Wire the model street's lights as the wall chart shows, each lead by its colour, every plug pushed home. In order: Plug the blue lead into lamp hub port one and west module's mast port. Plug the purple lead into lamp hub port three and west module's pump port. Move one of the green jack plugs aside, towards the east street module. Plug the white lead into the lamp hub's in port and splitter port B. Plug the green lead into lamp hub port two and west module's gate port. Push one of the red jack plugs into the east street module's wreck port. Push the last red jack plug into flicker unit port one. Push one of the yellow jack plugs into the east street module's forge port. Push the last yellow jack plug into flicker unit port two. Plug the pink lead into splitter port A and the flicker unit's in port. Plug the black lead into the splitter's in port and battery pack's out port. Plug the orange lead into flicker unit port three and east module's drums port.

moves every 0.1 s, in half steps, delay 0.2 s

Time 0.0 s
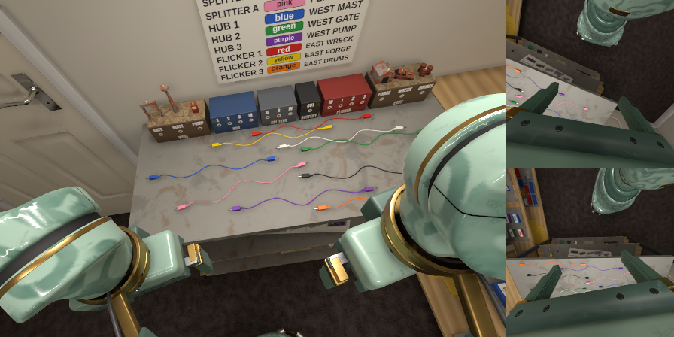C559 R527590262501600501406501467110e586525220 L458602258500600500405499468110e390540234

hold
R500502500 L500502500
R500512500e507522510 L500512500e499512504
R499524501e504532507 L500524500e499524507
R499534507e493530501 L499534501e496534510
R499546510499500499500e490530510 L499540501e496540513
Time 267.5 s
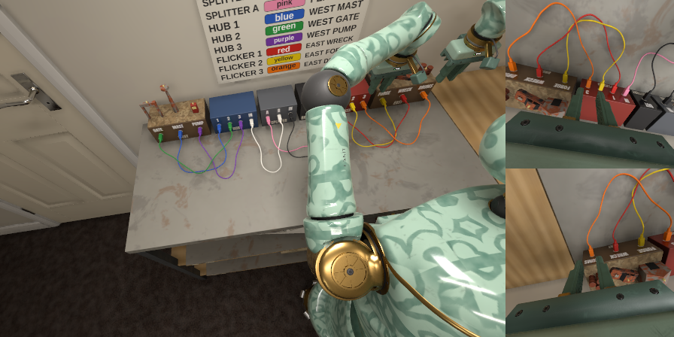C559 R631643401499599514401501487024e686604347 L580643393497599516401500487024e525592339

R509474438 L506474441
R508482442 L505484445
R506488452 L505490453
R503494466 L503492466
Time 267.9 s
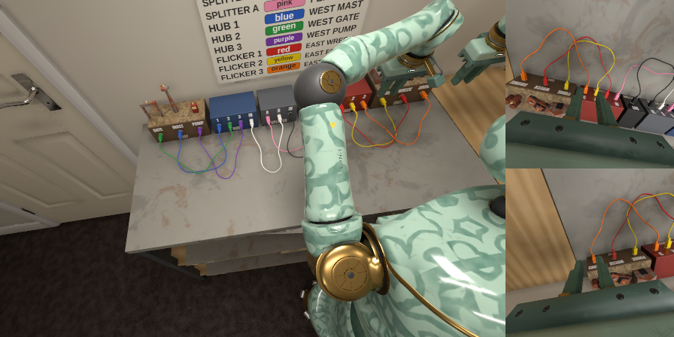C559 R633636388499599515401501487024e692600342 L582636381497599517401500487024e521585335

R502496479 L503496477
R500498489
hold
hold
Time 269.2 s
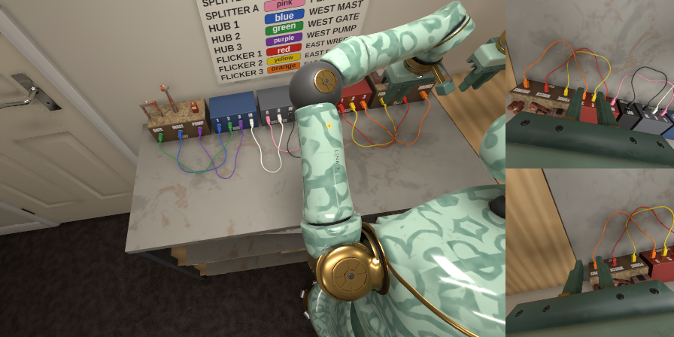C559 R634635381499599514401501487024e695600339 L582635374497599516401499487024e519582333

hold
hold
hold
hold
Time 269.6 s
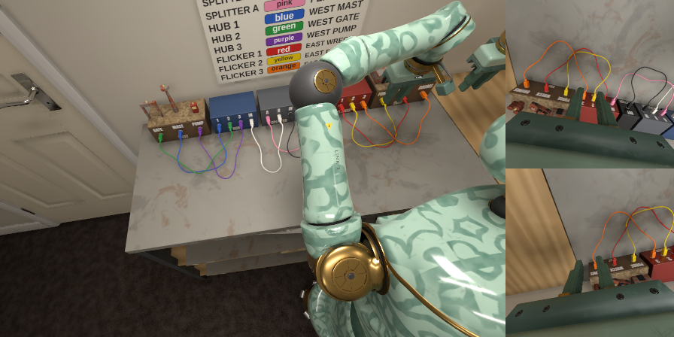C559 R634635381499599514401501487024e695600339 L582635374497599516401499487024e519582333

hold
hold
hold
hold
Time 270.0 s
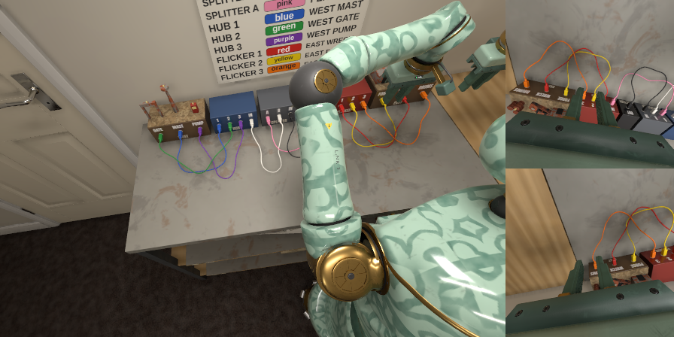C559 R634635381499599514401501487024e695600339 L582635374497599516401499487024e519582333

done
